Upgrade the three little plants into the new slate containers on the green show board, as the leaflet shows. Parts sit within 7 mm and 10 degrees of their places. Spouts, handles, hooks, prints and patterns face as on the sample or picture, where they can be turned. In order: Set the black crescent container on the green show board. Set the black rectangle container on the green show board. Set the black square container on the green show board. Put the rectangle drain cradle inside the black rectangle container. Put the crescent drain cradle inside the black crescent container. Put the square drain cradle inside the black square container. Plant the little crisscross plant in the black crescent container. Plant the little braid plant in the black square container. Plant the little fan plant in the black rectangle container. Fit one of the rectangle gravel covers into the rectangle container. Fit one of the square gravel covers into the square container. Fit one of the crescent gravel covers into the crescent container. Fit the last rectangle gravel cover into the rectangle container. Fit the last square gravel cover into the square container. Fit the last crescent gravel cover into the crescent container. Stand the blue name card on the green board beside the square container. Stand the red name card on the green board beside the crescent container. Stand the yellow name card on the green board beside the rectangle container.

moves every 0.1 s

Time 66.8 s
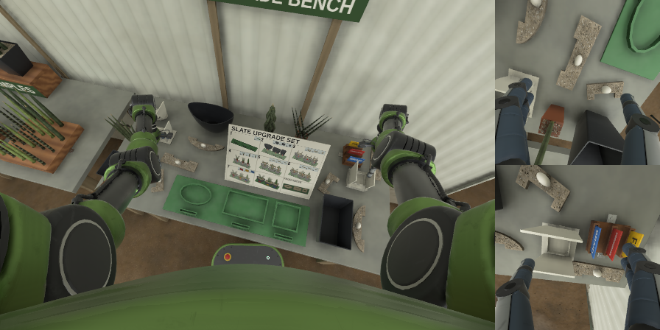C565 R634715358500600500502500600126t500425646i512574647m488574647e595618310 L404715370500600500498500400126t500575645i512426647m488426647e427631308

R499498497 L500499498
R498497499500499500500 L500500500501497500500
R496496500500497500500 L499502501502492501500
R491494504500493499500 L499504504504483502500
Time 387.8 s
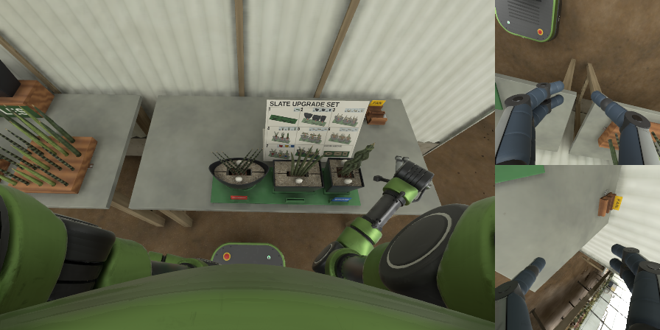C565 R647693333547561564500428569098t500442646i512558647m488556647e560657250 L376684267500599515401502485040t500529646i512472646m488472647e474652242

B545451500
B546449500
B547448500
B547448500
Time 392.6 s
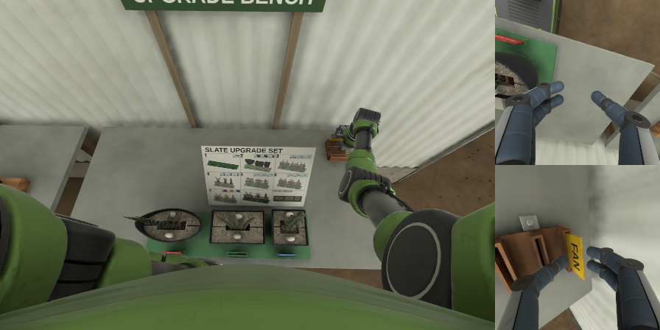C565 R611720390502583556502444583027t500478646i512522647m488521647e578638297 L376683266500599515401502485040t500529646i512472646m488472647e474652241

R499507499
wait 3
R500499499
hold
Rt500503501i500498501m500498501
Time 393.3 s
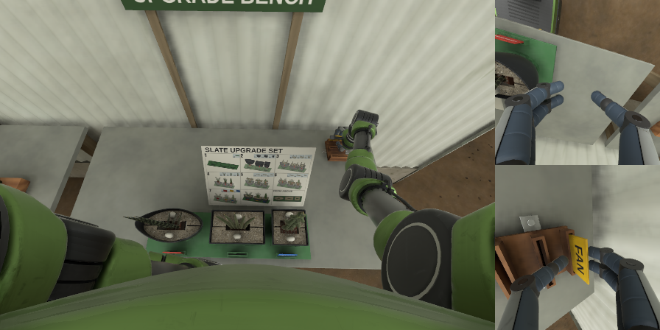C565 R611722390502583556502444583027t500478646i512522647m488521647e578637298 L376683266500599515401502485040t500529646i512472646m488472647e474652241

Rt500506498
Rt500506498
Rt500506498i500497500m500497500
Rt500506498i500496500m500496500
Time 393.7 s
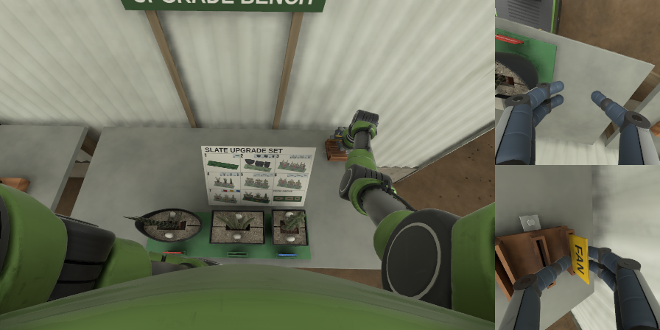C565 R611722390502583556502444583020t500483644i512520648m488519648e578637298 L376683266500599515401502485040t500529646i512472646m488472647e474652241

Rt500506497i500496499m500496499
Rt500506497i500496499m500496499
Rt500506497i500496499m500496499
Rt500506497
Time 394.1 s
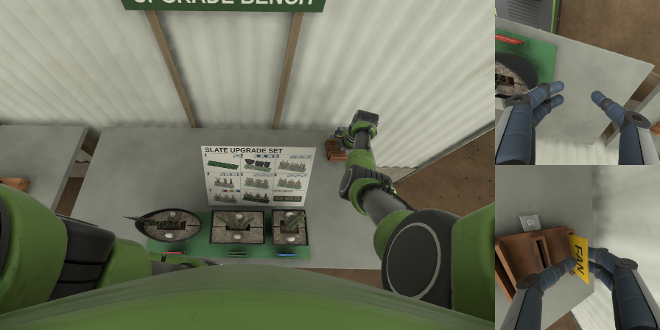C565 R611722390502583556502444583007t500491641i512515647m488514647e578637298 L376683266500599515401502485040t500529646i512472646m488472647e474652241

Rt500505498
Rt500505498
Rt500504499
Rt500504498
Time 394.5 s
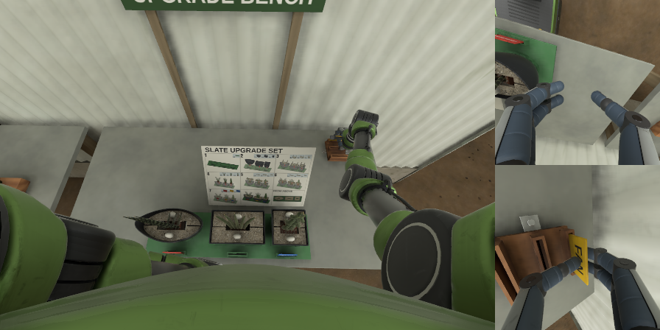C565 R611722390502583556502444583000t500496639i512514647m488513647e578637298 L376683266500599515401502485040t500529646i512472646m488472647e474652241

Rt500504498i500499500
Rt500504498
Ri500498500
R499498499i500496499
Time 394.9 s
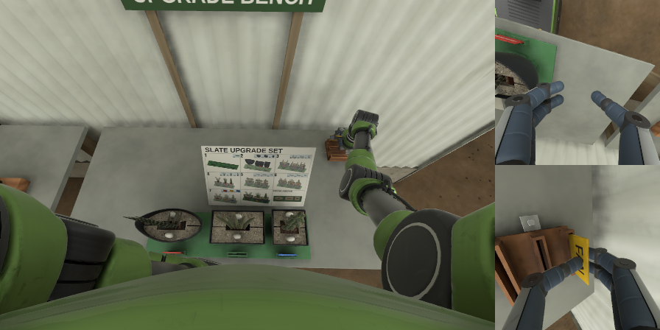C565 R611722390502583556502444583000t500499638i512514647m488514647e578637298 L376683266500599515401502485040t500529646i512472646m488472647e474652241

R498498498m500498499
Rm500497499
Rm500496499
hold
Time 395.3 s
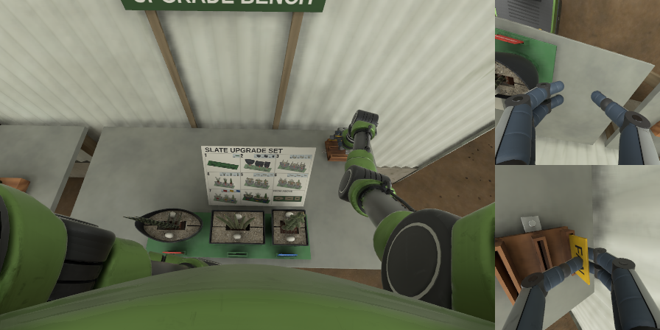C565 R611721390502583556502444583000t500499638i512513647m488513647e578638297 L376683266500599515401502485040t500529646i512472646m488472647e474652241

hold
R500495499
R500490499
R499480499
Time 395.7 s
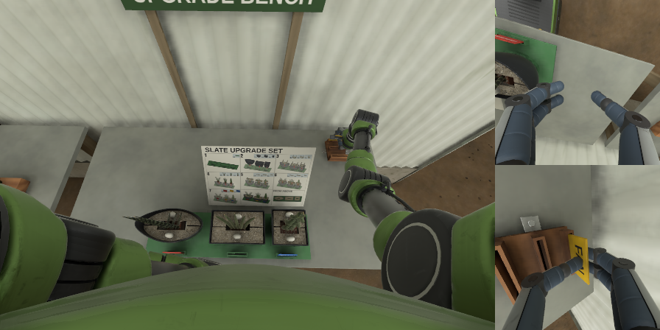C565 R611720390502583556502444583000t500499638i512513647m488513647e578638297 L376683266500599515401502485040t500529646i512472646m488472647e474652241

R501473495
R511470480499500501500
R524472462499500502500
R534479444
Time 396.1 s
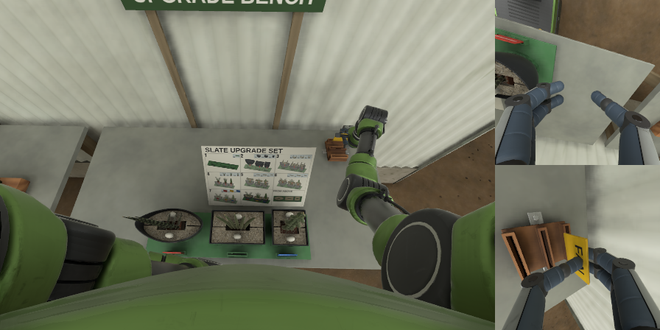C565 R614711384501583556502444583000t500499638i512513647m488513647e578642290 L376683266500599515401502485040t500529646i512472646m488472647e474652241

R538484435499501502500
R538489430
R537491429
R536494428500502500500 L499500499
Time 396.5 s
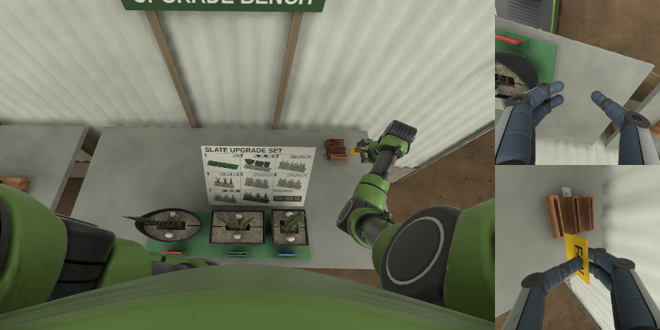C565 R625707365500583555504445583000t500499638i512513647m488513647e577649276 L376683266500599515401502485040t500529646i512472646m488472647e473652241

R536495428500502499500
R535495427500503499500
R535495427500502498500
R534496427500503498500
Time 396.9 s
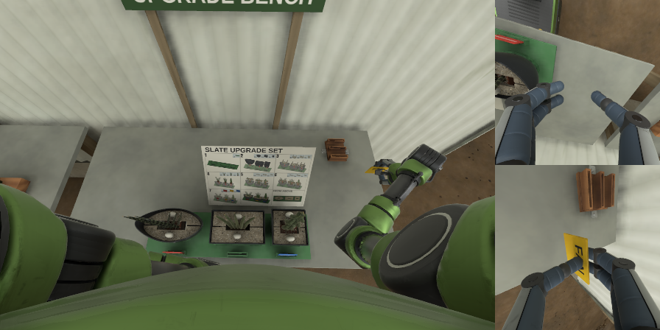C565 R639705338502583555506445583000t500499638i512513647m488513647e575653263 L376683266500599515401502485040t500529646i512472646m488472647e474652241

R533496427500503498500
R532495427500503498500
R531495427500503497500
R528496434500503497500
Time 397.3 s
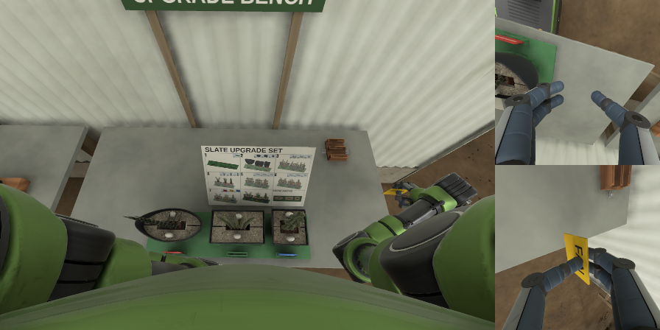C565 R651704313506583556507444583000t500499638i512513647m488513647e573654255 L376683266500599515401502485040t500529646i512472646m488472647e473652241

R524496444500503497500
R517497459
R510497473
R505499486
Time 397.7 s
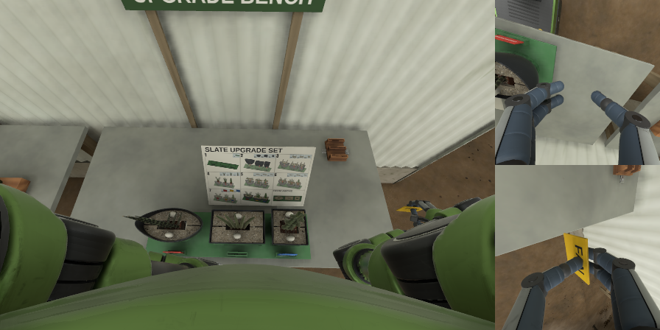C565 R658703297509582556508444582000t500499638i512513647m488513647e573655252 L376683267500599515401502485040t500529646i512472646m488472647e473652242

hold
hold
hold
B500501500
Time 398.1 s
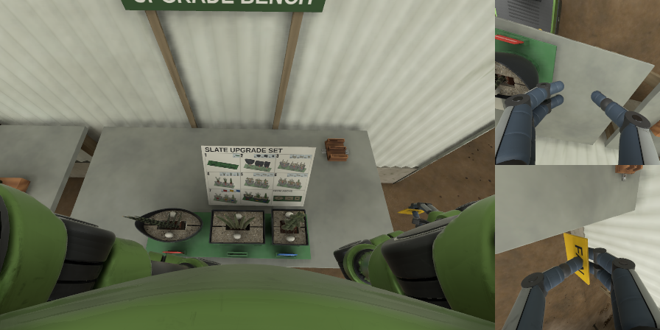C565 R658703296509583555508444582000t500499638i512513647m488513647e573655252 L376683266500599515401502485040t500529646i512472646m488472647e473652241

B498504500
B495509500
B492515500
B489522500
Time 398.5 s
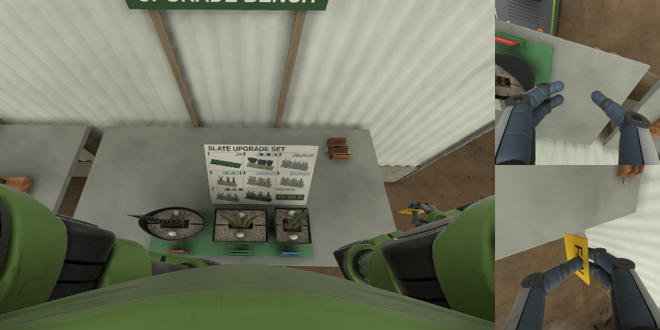C565 R657703296509583555508444583000t500499638i512513647m488513647e573655252 L375683266499599515401502485040t500529646i512472646m488472647e473652241

B485528500
B482534500
B480540500
B477545500
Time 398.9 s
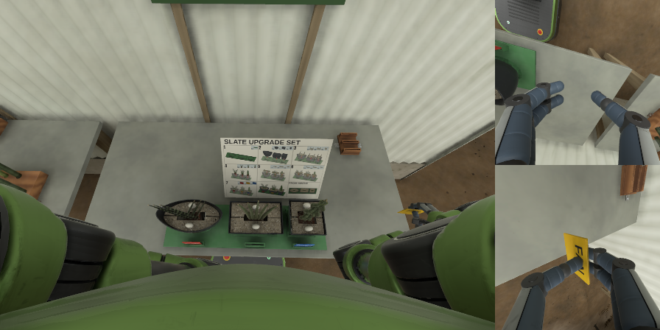C565 R658703296509583555508444582000t500499638i512513647m488513647e572655251 L375683266499599515401502485040t500529646i512472646m488472647e472652241

B475549501
B473553501
B471557500
B469560500
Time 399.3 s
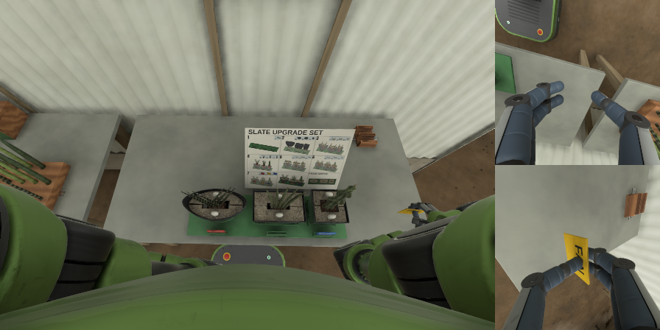C565 R658703296509583555508444582000t500499638i512513647m488513647e572655251 L375683266499599515401502485040t500529646i512472646m488472647e473652241

B468562500
B467564500
B466565500
B466565501
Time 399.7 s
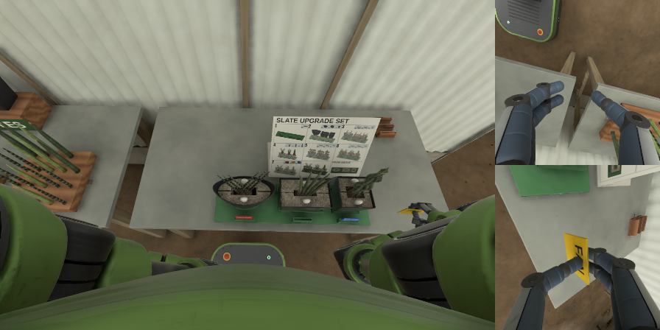C565 R658703296509583555508444582000t500499638i512513647m488513647e577655253 L376683266500599515401502485040t500529646i512472646m488472647e477652243

B467565501
B467564500
B468563500
B469560500
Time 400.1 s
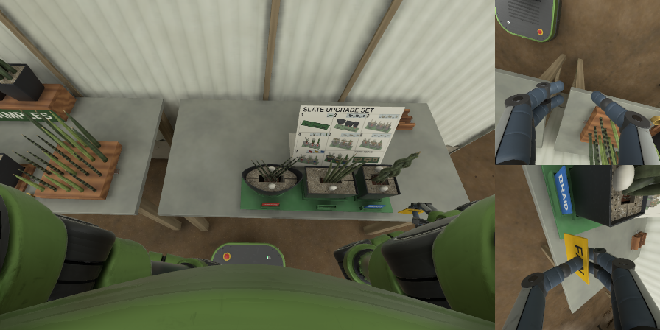C565 R658703296509583555508444582000t500499638i512513647m488513647e577655253 L376683267500599515401502485040t500529646i512472646m488472647e477652243

B470558500
B472554500
B474551501
B476546501
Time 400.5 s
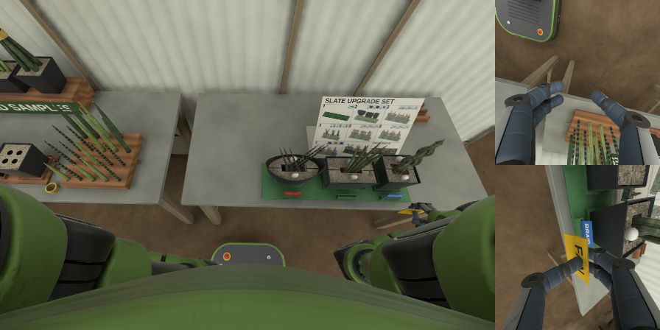C565 R659703296509583556508444582000t500499638i512513647m488513647e576655253 L376684267500599515401502485040t500529646i512472646m488472647e477652243

B479541500
B482535500
B485530500
B487524500
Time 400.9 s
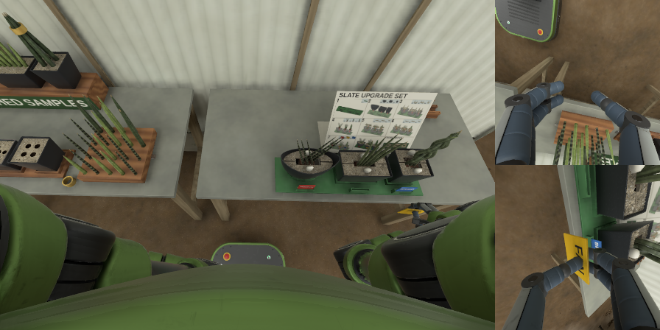C565 R659703296509583556508444582000t500499638i512513647m488513647e575655253 L376684267500599516401502485040t500529646i512472646m488472647e476652243

B491518500
B494511500
B498505500
hold
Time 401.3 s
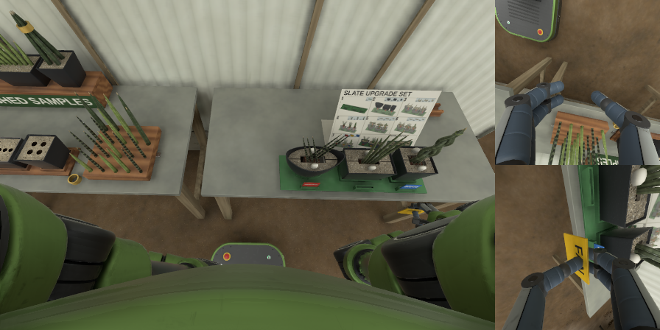C565 R659703296509583556507444582000t500499638i512513647m488513647e574655252 L376684267500599516401502485040t500529646i512472646m488472647e474652242

hold
hold
hold
hold
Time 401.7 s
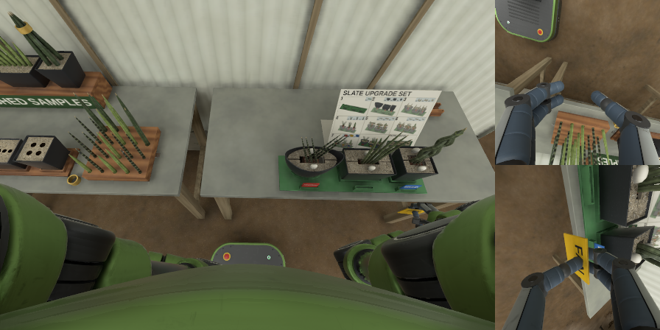C565 R658703296509583555508444582000t500499638i512513647m488513647e573655251 L375683266499599515401502485040t500529646i512472646m488472647e473652241

R496499501
R494500506
R488502514500499501500
R481503522500498501500
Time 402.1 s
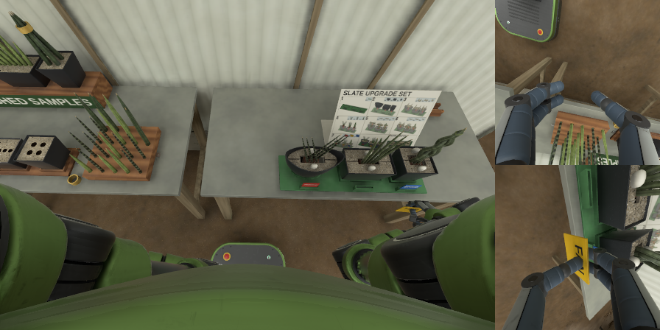C565 R656704299509583555508444583000t500499638i512513647m488513647e573655252 L376683266500599515401502485040t500529646i512472646m488472647e473652242

R470505534500497502500
R461506545500496502500
R454507553500495502500
R451510556501495501500
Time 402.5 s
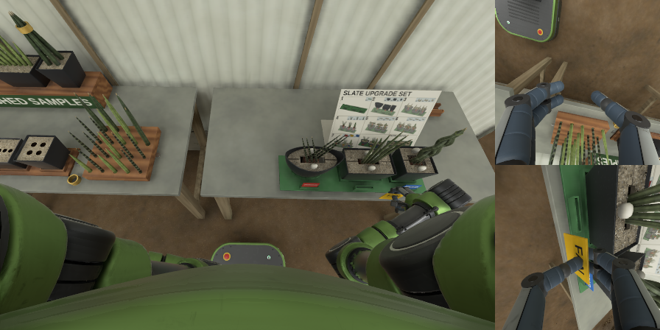C565 R643706314504583555505445583000t500499638i512513647m488513647e569655253 L376683266499599515401502485040t500529646i512472646m488472647e474652241

R456514550501496501500
R465517540501497501500
R478518525
R489516512
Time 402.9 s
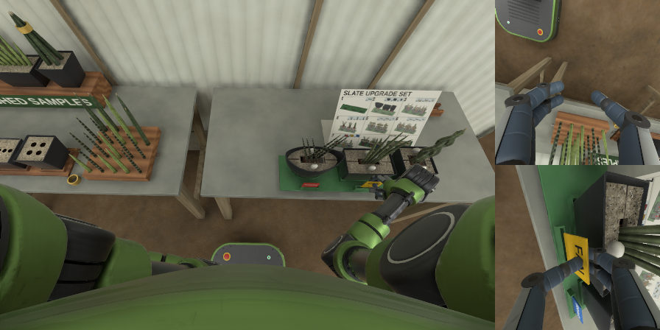C565 R632712327502583556503444583000t500499638i512513647m488513647e566656254 L376683266500599515401502485040t500529646i512472646m488472647e474652241

R497510504
hold
R500501499
hold
hold
